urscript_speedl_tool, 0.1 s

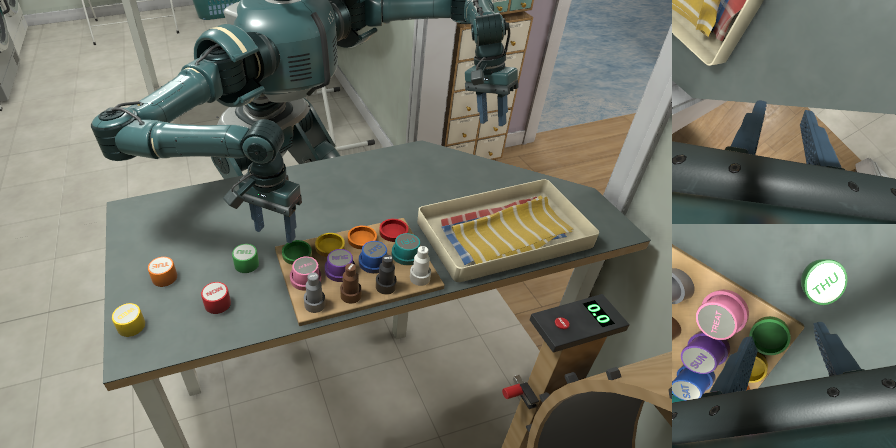R -140 727 790, 0 100 -1, -89 0 46, 63. L 357 678 1114, 18 97 -17, -70 25 67, 39. Base. Camera 822, -2 67 74, 100 2 0

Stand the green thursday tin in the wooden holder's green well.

speedl(in_tool([0.074, 0.126, 0.013, 0.00, 0.00, 0.00]), a=5) # right
rq_move(108) # right
speedl(in_tool([0.000, 0.000, 0.000, 0.00, 0.00, 0.00]), a=5) # left
rq_move(165) # left
set_base([0.000, 0.000, 0.00])
